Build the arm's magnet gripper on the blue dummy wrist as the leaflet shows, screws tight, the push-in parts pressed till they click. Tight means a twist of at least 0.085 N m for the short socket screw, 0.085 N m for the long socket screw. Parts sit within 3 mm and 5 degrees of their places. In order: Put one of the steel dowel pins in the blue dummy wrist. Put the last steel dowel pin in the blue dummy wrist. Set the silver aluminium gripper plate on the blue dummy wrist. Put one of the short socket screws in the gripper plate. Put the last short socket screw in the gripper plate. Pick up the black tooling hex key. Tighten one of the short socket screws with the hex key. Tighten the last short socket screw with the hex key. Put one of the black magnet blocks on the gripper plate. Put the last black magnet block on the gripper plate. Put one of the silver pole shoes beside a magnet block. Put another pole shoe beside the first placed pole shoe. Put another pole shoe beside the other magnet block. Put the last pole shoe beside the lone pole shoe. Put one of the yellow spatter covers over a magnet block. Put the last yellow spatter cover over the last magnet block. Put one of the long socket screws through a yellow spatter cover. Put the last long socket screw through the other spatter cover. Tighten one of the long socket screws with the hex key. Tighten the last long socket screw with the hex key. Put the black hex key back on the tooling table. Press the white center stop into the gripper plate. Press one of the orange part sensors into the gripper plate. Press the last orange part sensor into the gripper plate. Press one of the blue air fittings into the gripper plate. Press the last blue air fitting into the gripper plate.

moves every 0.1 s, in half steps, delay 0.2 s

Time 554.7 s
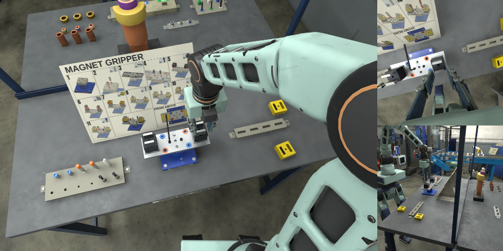C562 R508660335500600501597500523040e539536273

R603514499498494501506
R614528501500494500500
R610536499499494498506
R612538498499494498500
R610538499500496500505
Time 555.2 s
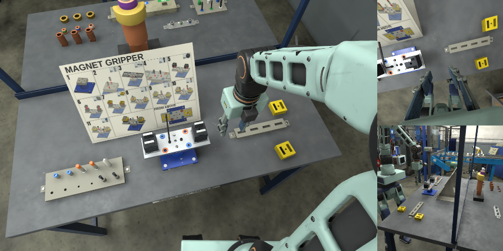C562 R535661334499600501596500528053e544534267

R608538499502496499500
R609540500500494497505
R607544502500494497500e560526521
R603548499500496497504
R595556498502496499500
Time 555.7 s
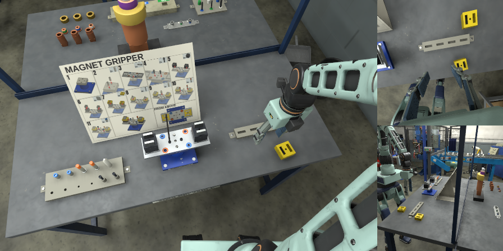C562 R565673333499600500594501533067e557539272

R579562500502496499500
R550556501500498497500
R522544499
R504520502
hold
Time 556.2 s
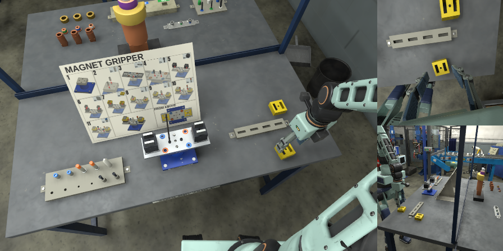C562 R586688332499600500593500536071e573548278

R500500500
hold
hold
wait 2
R500514500
R500526500
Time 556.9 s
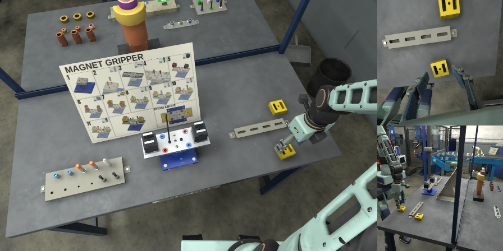C562 R586689332500600500593499536071e573550280

R500532503
R498530501
R500526500
R502522499
R500514500
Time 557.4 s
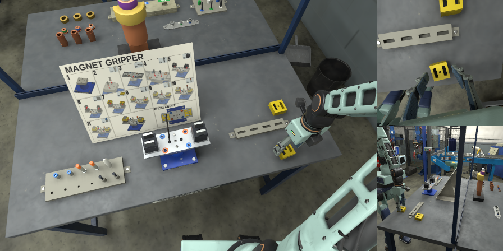C562 R586696332500600500593500536071e575553284

hold
hold
R500498500500500500472
R500500500
hold
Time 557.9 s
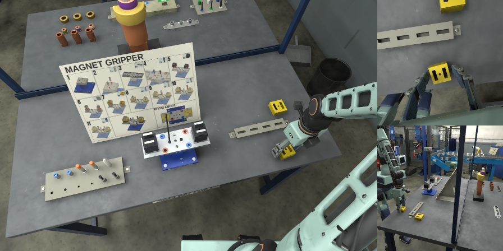C562 R586699332500600500593499536071e576555286

hold
hold
hold
hold
hold
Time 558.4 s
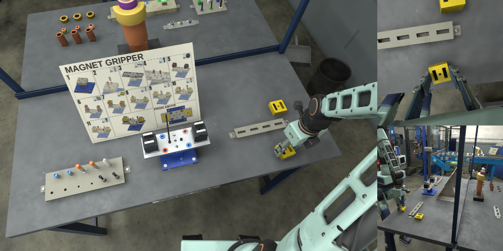C562 R586699332500600500593499536050e576555286

R500476500
R497448500500498500500
R477422499500492500500
R454408498500484500500
R425414495498474501500
R402426494498466501500
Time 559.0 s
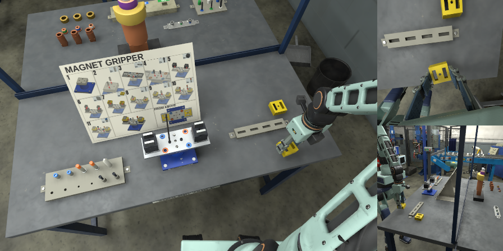C562 R584689332501600501592499538050e572549280

R388442492498460501500
R384454493498460501500
R382456494498460501500
R379458493498458501500e462484478
R379460493500458503500
